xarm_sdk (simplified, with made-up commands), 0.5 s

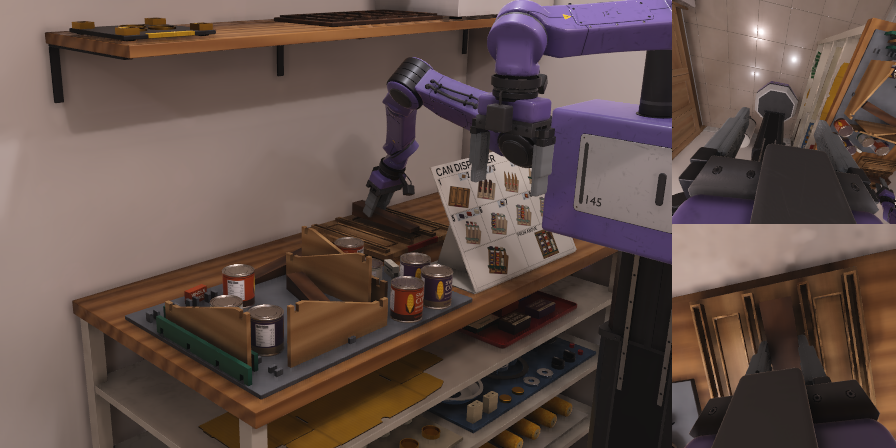R -83 -799 943, 0 -41 -91, -100 1 0, 39. L 489 -17 1289, 0 0 -100, 0 -100 0, 94. Base. Camera 1481 620 1599, -67 -67 -31, -71 70 1
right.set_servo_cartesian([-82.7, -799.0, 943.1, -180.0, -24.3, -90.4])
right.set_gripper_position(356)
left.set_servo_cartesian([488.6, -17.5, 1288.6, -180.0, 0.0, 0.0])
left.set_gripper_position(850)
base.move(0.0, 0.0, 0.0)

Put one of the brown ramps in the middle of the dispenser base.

right.set_servo_cartesian([-81.2, -798.2, 940.4, -179.9, -25.7, -90.0])
right.set_gripper_position(266)
left.set_servo_cartesian([489.1, -17.1, 1288.4, -180.0, 0.0, 0.0])
